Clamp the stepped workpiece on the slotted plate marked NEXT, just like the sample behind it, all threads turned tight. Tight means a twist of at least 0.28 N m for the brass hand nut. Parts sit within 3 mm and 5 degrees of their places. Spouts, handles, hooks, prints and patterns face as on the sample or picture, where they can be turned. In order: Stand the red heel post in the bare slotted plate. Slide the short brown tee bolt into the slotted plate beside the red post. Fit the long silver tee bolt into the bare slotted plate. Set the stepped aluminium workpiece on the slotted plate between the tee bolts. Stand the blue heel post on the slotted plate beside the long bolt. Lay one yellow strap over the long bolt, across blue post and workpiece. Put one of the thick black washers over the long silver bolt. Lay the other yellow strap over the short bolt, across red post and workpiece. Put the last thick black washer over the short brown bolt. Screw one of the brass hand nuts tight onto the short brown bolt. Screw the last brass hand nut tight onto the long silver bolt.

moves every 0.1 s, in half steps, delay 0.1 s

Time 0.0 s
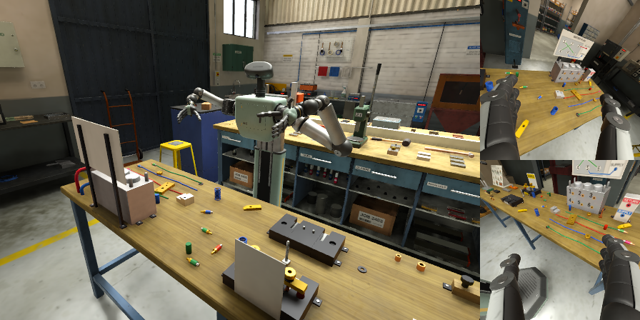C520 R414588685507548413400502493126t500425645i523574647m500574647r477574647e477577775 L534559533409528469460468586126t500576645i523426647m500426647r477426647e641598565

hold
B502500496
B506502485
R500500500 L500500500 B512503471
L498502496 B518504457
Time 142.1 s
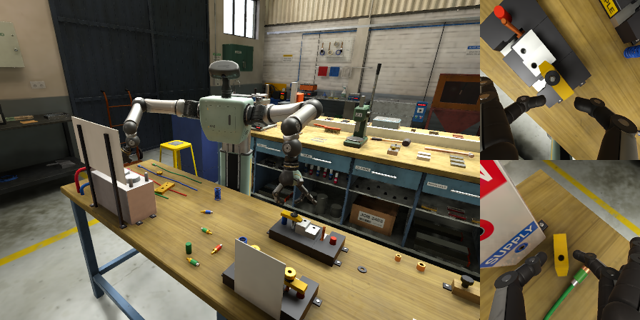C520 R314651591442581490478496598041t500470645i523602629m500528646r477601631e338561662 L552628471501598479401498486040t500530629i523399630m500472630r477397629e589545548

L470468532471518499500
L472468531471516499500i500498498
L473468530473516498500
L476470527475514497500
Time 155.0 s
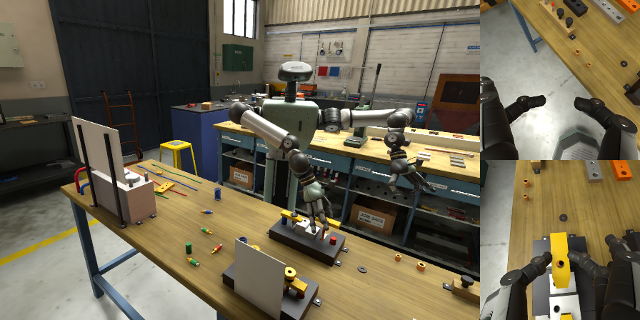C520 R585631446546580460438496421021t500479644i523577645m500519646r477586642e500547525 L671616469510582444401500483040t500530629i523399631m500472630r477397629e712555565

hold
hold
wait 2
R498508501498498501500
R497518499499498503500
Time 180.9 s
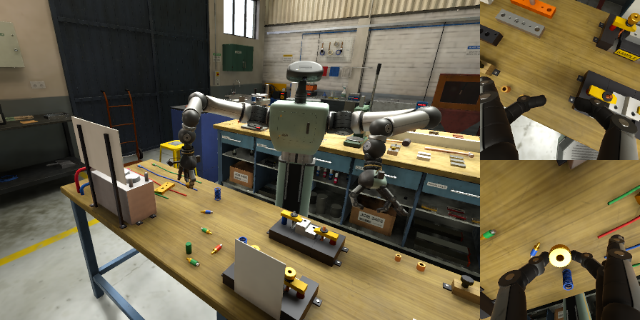C520 R448631510500600500445500583028t500476644i523584643m500522646r477578645e447543583 L624616438484582445404500527039t500530629i523399631m500472631r477397629e701545509

B505523552
B504519542
B502513528
B501506513
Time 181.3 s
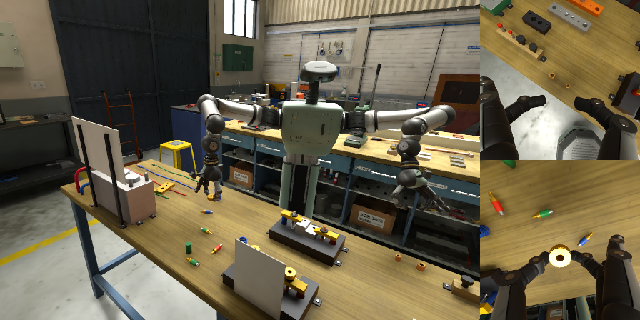C520 R476630483500600500432500573028t500476644i523584643m500522646r477578645e463543554 L661616441493582443401500511039t500530629i523399631m500472631r477397629e725545524

hold
hold
hold
hold
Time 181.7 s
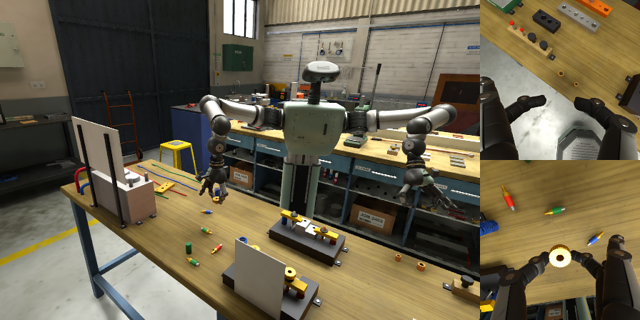C520 R479631480500600500430500572028t500476644i523584643m500522646r477578645e465543550 L666615442495582443400500509039t500530629i523399631m500472631r477397629e728545526

hold
hold
hold
hold
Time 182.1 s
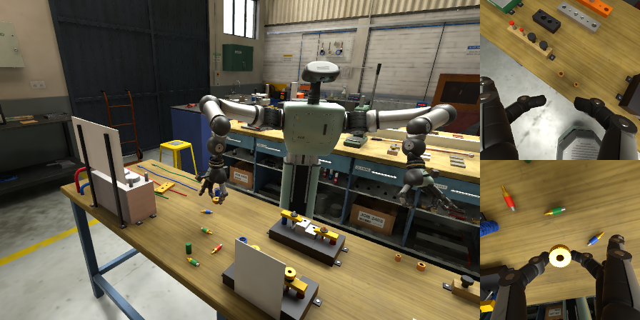C520 R480631480500600500430500572028t500476644i523584643m500522646r477578645e465543550 L666616442495582443400500509039t500530629i523399631m500472631r477397629e728545526

R513496499496496502500
R528492495491492504500
R547486489483486507500
R563482485478480509500
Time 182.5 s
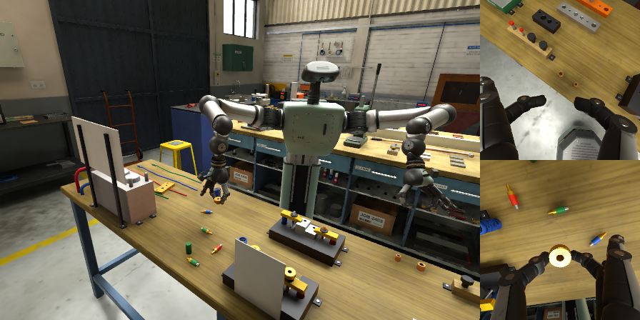C520 R482630479499600497428501569028t500476644i523584643m500522646r477578645e465543551 L666616442495582443400500509039t500530629i523399631m500472631r477397629e728545526

R573482483476478510500
R575482482476476510500
R576480480476476510500
R576482480475476508500e513486484
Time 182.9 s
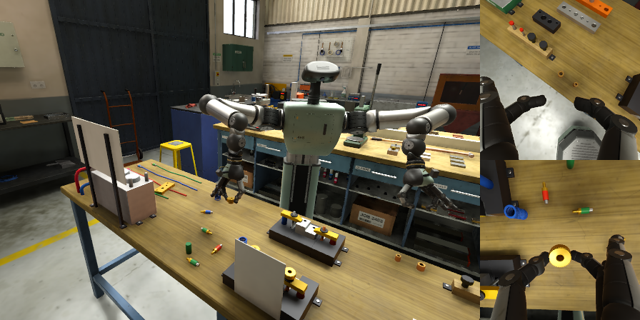C520 R497627475493597478417507556028t500476644i523584643m500522646r477578645e465542552 L666616442495582443400500509039t500530629i523399631m500472631r477397629e728545526

R579484481475474508500e518482480
R584482479476474510500
R590484476482472509500
R597488473487468510500
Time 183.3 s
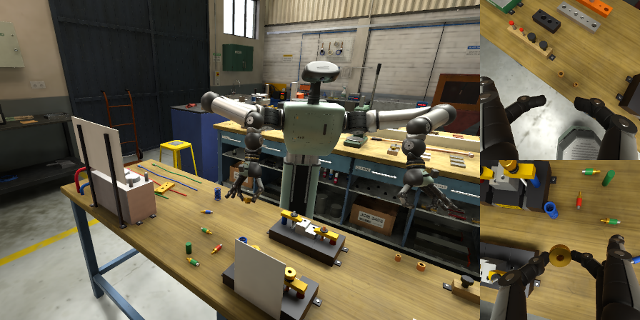C520 R515623469493591460408509538028t500476644i523584643m500522646r477578645e469538547 L666616442495582443400500509039t500530629i523399631m500472631r477397629e728545526

R598492471493468509500
R598494471499468507500
R599498473507468506500e569482435
R595502472513470505500e578482436
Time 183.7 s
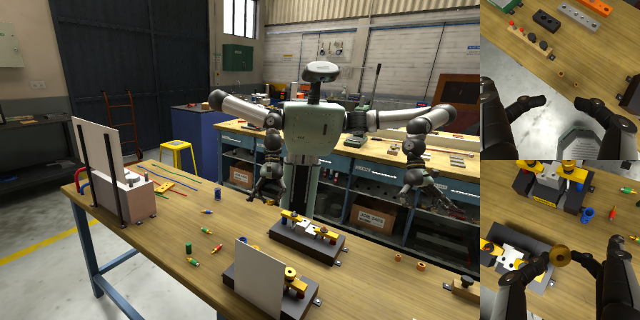C520 R536622462497588453401504513028t500476644i523584643m500522646r477578645e480535534 L666616442495582443400500509039t500530629i523399631m500472631r477397629e728545526

R591504474519470505500
R585506474524472505500
R578506475524474505500
R575510478524476505500
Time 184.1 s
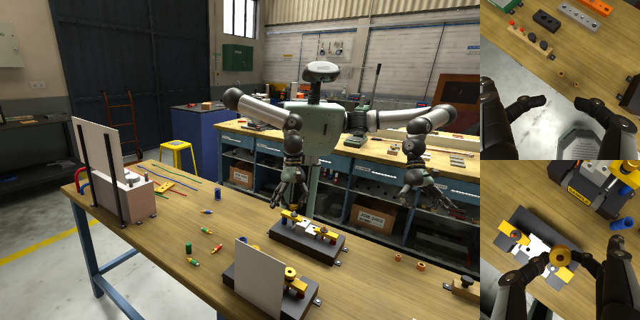C520 R557623456502594466400499491028t500476644i523584643m500522646r477578645e497532520 L666616442495582443400500509039t500530629i523399631m500472631r477397629e728545526

R573510479526476505500
R573508479526476505500
R568506481521480504500
R556508484517482504500
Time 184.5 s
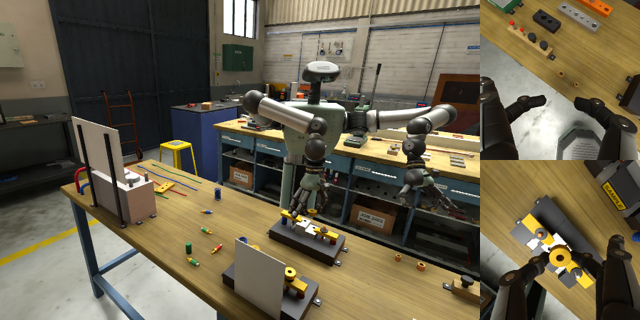C520 R573626451503599486404499472028t500476644i523584643m500522646r477578645e519533510 L666616442495582443400500508039t500530629i523399631m500472631r477397629e728545526

R539510490514486503500
R524512495510492503500
R510512498
R503512501
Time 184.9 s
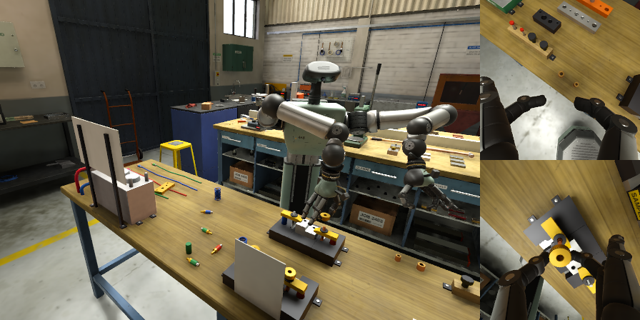C520 R583628448501600498407500462028t500476644i523584643m500522646r477578645e537536506 L666616442495582443400500509039t500530629i523399631m500472631r477397629e728545526

R499508503
R499506503
hold
hold
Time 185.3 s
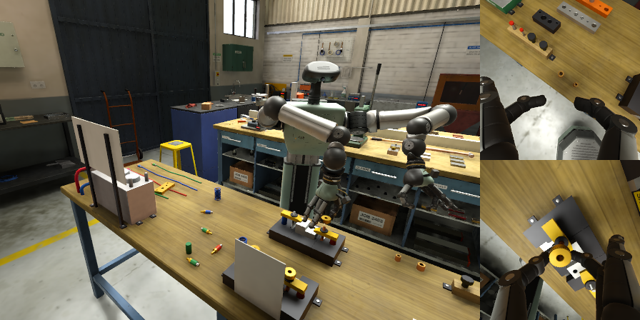C520 R584631447501600498408500462028t500476644i523584643m500522646r477578645e538538505 L666616442495582443400500509039t500530629i523399631m500472631r477397629e728545526

hold
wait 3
R494498502
R493498503
hold
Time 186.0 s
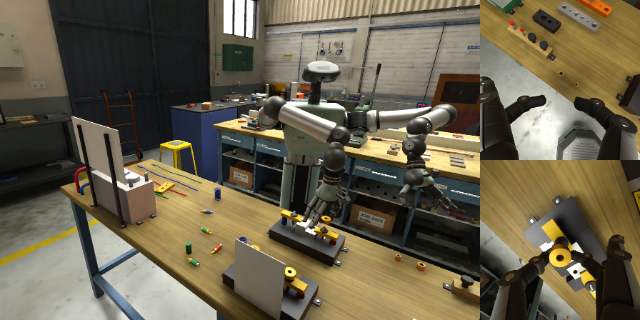C520 R584631447501600498407500462028t500476644i523584643m500522646r477578645e537538505 L666616442495582443400500509039t500530629i523399631m500472631r477397629e728545526

hold
hold
R497506499504500500500
R498516496507500501500
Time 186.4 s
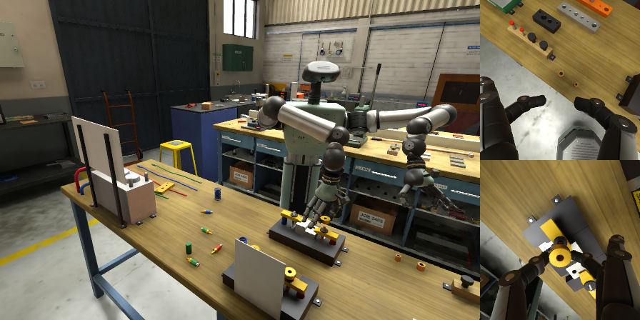C520 R583631447501600498407500462028t500476644i523584643m500522646r477578645e537538505 L666616442495582443400500509039t500530629i523399631m500472631r477397629e728545526

R499518498
R498516501
R497514503
R498512505
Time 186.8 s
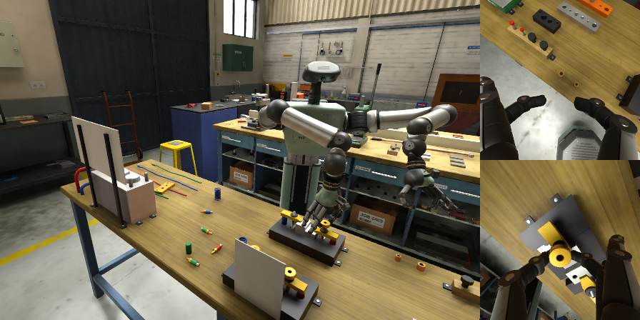C520 R583636446500600501407500462028t500476644i523584643m500522646r477578645e540541504 L666616442495582443400500509039t500530629i523399631m500472631r477397629e728545526

hold
R499500503
hold
hold
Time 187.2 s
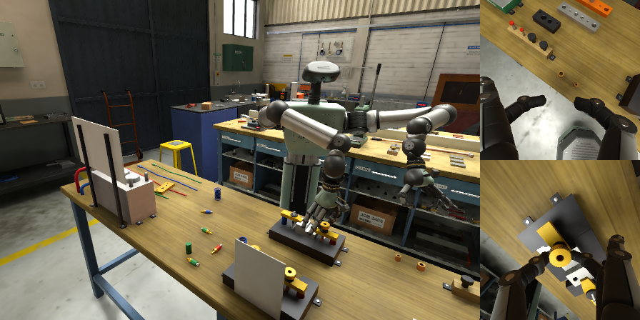C520 R583637446500600501407500462028t500476644i523584643m500522646r477578645e540542504 L666616442495582443400500509039t500530629i523399631m500472631r477397629e728545526

R497500503500542500500t500518494m500472489
R497500503500586500500t500515495m500477491
R497500503499600498500t500512496m500480493e500514496
R497500503500600500500t500511497m500483495e503500501
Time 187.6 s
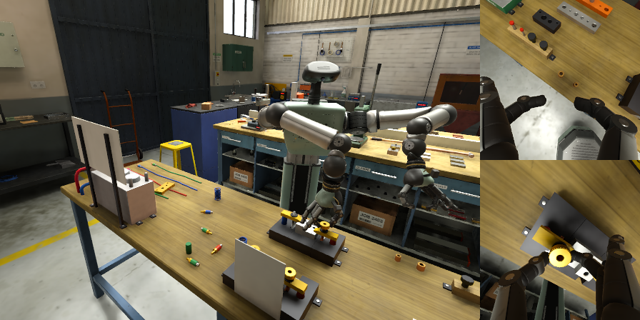C520 R583637446500600501400500502029t500476644i523584643m500523646r477578645e540544503 L666616442495582443400500509039t500530629i523399631m500472631r477397629e728545526

R497500503500602500500t500510497m500484495e508502499
R499500503500602500500t500509497m500485495e506504500
R497500503500604500500m500486496e506502500
R497500503500604500500t500509498e506502500
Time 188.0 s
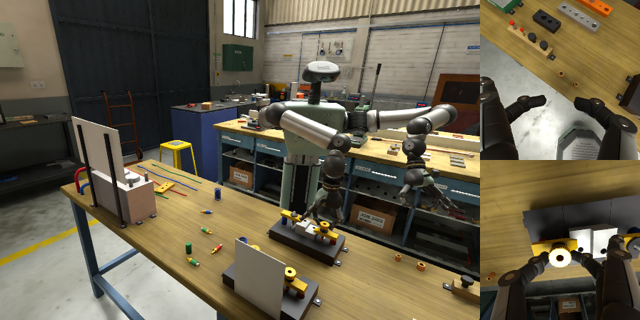C520 R583637446500600501430499571029t500475644i523584643m500523646r477578645e540544503 L666616442495582443400500509039t500530629i523399631m500472631r477397629e728545526

R497500503500602500500m500487496e506508498
R497500503500600500500e508504499
R497500503500602500500e506502500
R497500503500602500500t500508498e506508498
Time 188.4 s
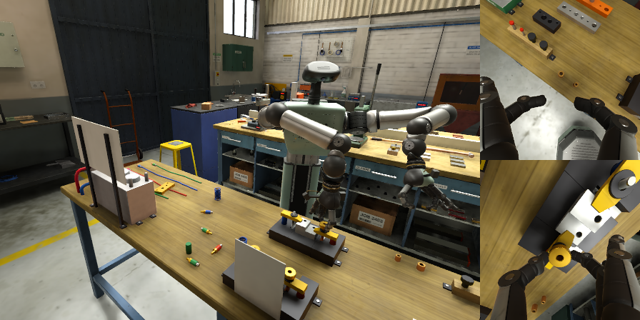C520 R583637447500600501500499600030t500475645i523584643m500523646r477578645e540544504 L666616442495582443400500509039t500530629i523399631m500472631r477397629e728545526

R497500503500602500500m500488497e506508498
R497500503500602500500e506502500
R497500503500602500500m500489497e506502500
R499500503500602500500t500507498e506504500
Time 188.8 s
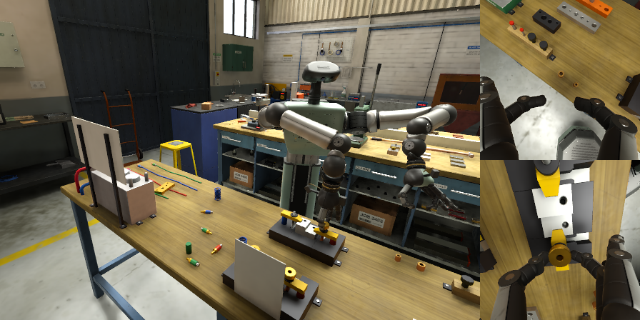C520 R583637447500600501570499571030t500475645i523584643m500523646r477578645e539544503 L666616442495582443400500509039t500530629i523399631m500472631r477397629e728545526

R499502503500602500500e506504500
R497500503500600500500m500490497e506502500
R497500503500602500500e502506499
R497500503500602500500e504506498
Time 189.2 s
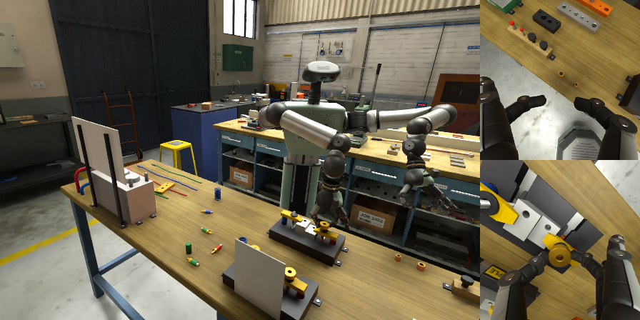C520 R583637446500600501600500502030t500475645i523584643m500523646r477578645e540544504 L666616442495582443400500509039t500530629i523399631m500472631r477397629e728545526

R497500503500604500500m500489497e506502500
R499500503500602500500t500508498m500488497e506504500
R499500503500602500500e506504500
R499500503500602500500e506504500
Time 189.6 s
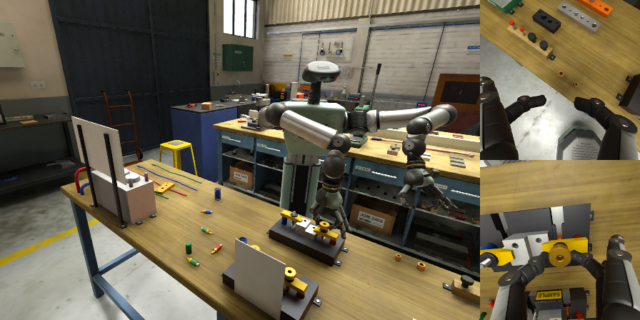C520 R583637446500600501572500431030t500475645i523584643m500523646r477578645e539544504 L666616442495582443400500509039t500530629i523399631m500472631r477397629e728545526

R498500505500602500500e506506498
R498500505500602500500
R497502503500602500500
R497502503500596500500e505518496
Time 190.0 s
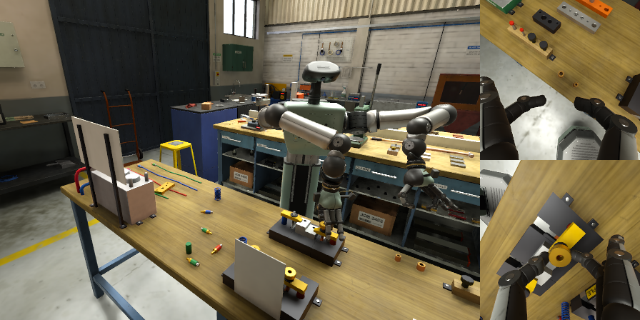C520 R583637447500600501503501400030t500475645i523584643m500523646r477578645e539545503 L666616442495582443400500509039t500530629i523399631m500472631r477397629e728545526

R499500503500558500500
R499500503500520500500t500507498m500489497
hold
Rm500490497
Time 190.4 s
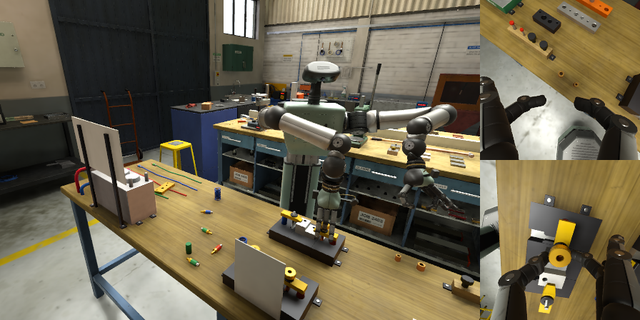C520 R583637446500600501467501405030t500475645i523584643m500523646r477578645e539547503 L666616442495582443400500509039t500530629i523399631m500472631r477397629e728545526

Rt500505499i500504498m500492498
R497500503500498500500t500502500i500501499m500497500
R497500503500496500500t500499500i500499500m500501500
R499500503500494500500
R499500503500488500500t500499500
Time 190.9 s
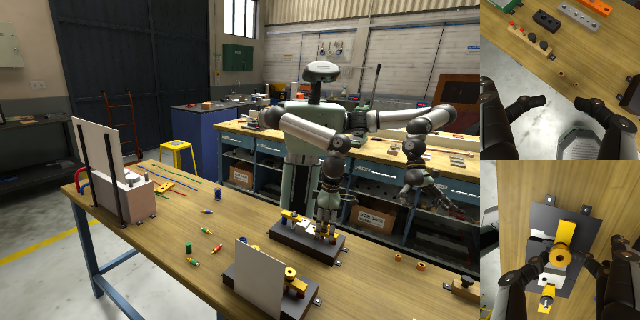C520 R583637447500600501469501405032t500474645i523584643m500525647r477578645e539547503 L666616442495582443400500509039t500530629i523399631m500472631r477397629e728545526

R499498503500454500500t500499500i500502500m500501500
R499496503497416499500t500497500i500504498m500503500r500505498e510482503
R499496503497400499500t500495500i500509495m500505500r500511494
R497496503500398500500i500512492m500504500r500514492e516474507
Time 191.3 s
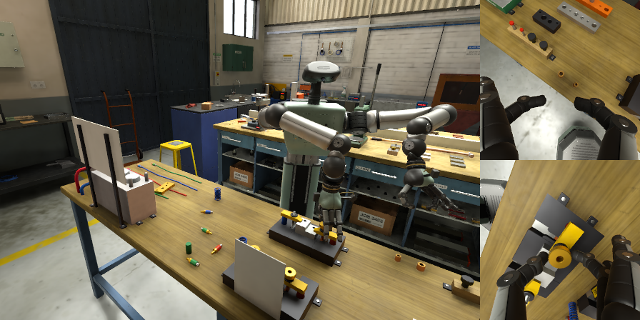C520 R583637447500600501513501401037t500472645i523587641m500527647r477580644e539545503 L666616442495582443400500509039t500530629i523399631m500472631r477397629e728545526

R499498503500396500500m500502500r500514492
R498498501500396500500t500499500i500508494r500512492
R498498501500398500500i500506495r500510492
R499498503500398500500i500505496r500505496
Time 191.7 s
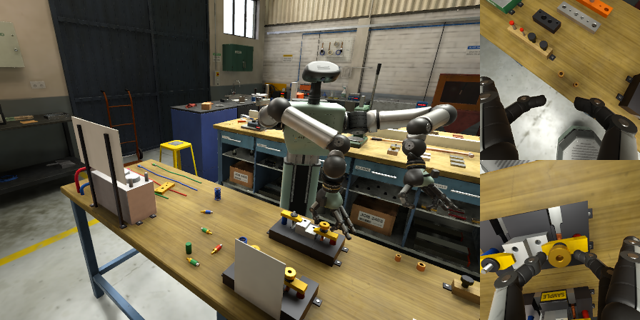C520 R583637446500600501579501439043t500469645i523598633m500529647r477597634e542539505 L666616442495582443400500509039t500530629i523399631m500472631r477397629e728545526

R497496503499396498500i500504497r500505495e508490503
R497498503499398498500r500504496e502502499
R497498503500398500500r500504496e508504499
R499498503498396501500r500504496e508504499
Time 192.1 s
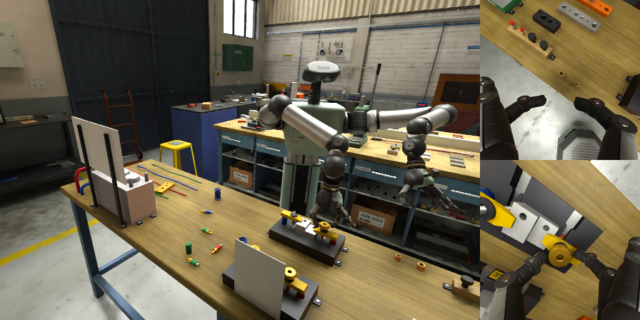C520 R583637447500600501599499514043t500469645i523602630m500529647r477598633e542536506 L666616442495582443400500509039t500530629i523399631m500472631r477397629e728545526

R499496503498398501500r500504496e501508497
R497498503500396500500e503508497
R499498503500396500500e508502499
R499498503500396500500e509500501
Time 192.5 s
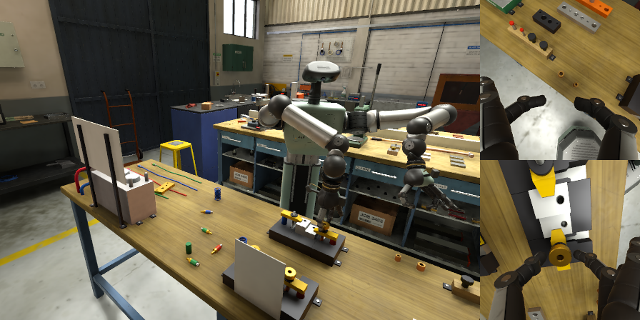C520 R583637447500600501560499580043t500469645i523602629m500529647r477598633e542537506 L666616442495582443400500509039t500530629i523399631m500472631r477397629e728545526

R499498503500398500500r500504496e506504500
R499498503500398500500e506504500
R497498503500398500500e504506498
R497498503500396500500e502506499
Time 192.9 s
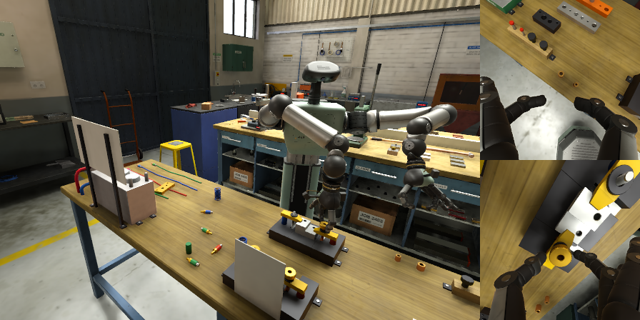C520 R583637447500600501486499599043t500469645i523602629m500529647r477598633e543536506 L666616442495582443400500509039t500530629i523399631m500472631r477397629e728545526

R499498503500398500500r500504496e504504500
R499498503498404501500t500502500m500498500r500505496e506502500
R499498503500438500500t500505500m500495500
R499498503500476500500t500505500m500495500
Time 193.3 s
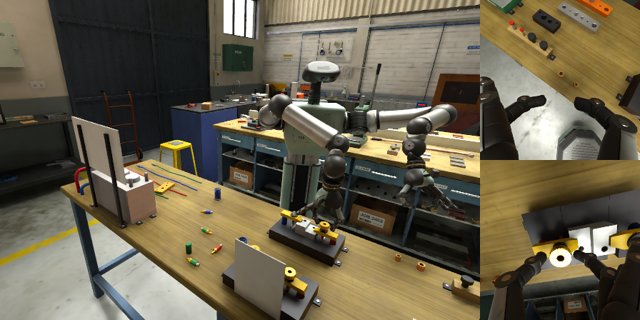C520 R583637447500600501424499565041t500470645i523602629m500529647r477599632e543536506 L666616442495582443400500509039t500530629i523399631m500472631r477397629e728545526

R497498503499494498500t500505500m500495500
R497498503499504498500t500507498i500498501m500489497r500500499
R497500503500542500500t500514495i500494505m500477492r500497502
R499500503500586500500t500517494i500494505m500474490r500494505
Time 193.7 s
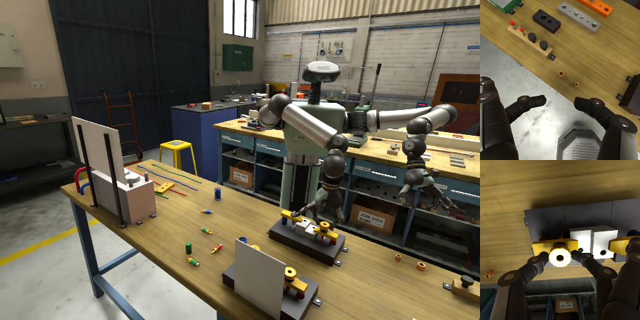C520 R583637447500600501421500561033t500474645i523602630m500524647r477601631e542536506 L666616442495582443400500509039t500530629i523399631m500472631r477397629e728545526

R499498503500604500500t500514495i500494505m500479492r500494505
R497498503500606500500t500515495i500494505m500479492r500495503
R497498503500608500500t500513496i500493505m500480493r500496502
R497498503500608500500i500493504m500481493r500497502e502520495
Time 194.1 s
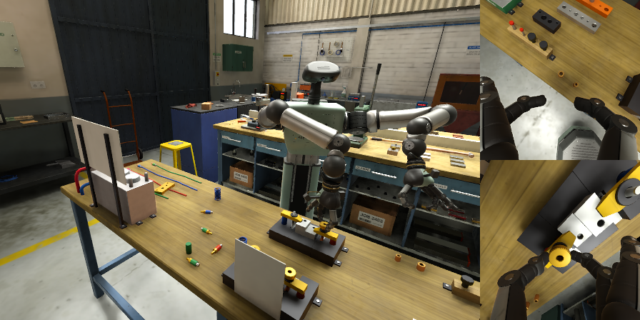C520 R583637447500600501491499600029t500475644i523594636m500523646r477591639e540541504 L666616442495582443400500509039t500530629i523399631m500472631r477397629e728545526

R497498503500606500500t500512497i500493504m500482494r500493504e505514496
R497498503500606500500i500493504e507508497
R499500503500606500500i500493504r500495503e506504500
R499498503500606500500t500511497i500493504m500483495r500496502e509500501
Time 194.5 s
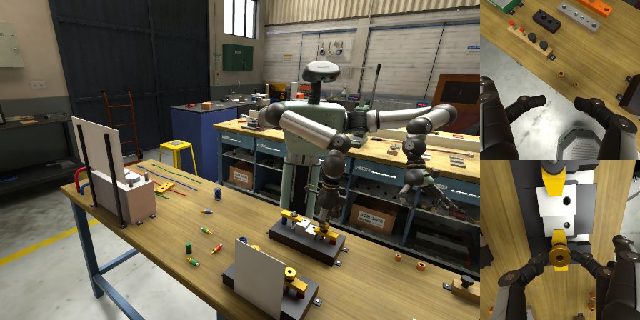C520 R583637446500600501567500575029t500475645i523585642m500523646r477584642e539544503 L666616442495582443400500509039t500530629i523399631m500472631r477397629e728545526

R497498503500608500500m500484495e506502500
R497500503500608500500t500510497i500497501m500485495e508502499
R499500503500606500500t500509497m500486495r500498501e506502500
R497498503500606500500i500499500m500486496r500497501e504506498
